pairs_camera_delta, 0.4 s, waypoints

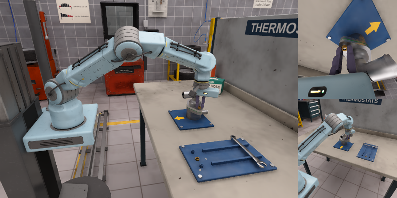R 231 28 808, 0 92 40, -92 -15 36, 12. Base. Camera 440, 0 -92 -39

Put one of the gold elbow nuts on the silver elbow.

position x=+5 y=+1 z=+3 rotation rx=+0.0 ry=+44.9 rz=+19.7 grip=-12
